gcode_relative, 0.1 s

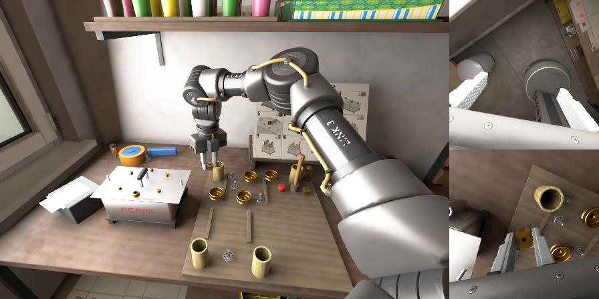R 632 -336 122, 0 0 -100, -9 -100 0, 26. L 360 395 281, 0 0 -100, 10 -99 0, 110. Base. Head -34 32. Camera 124 -51 541, 70 -48 -53, -56 -83 0

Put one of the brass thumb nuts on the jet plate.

T1 G91 G1 X0.1 Y19.7 Z10.9 A0.0 B-0.1 C3.7 S0.0
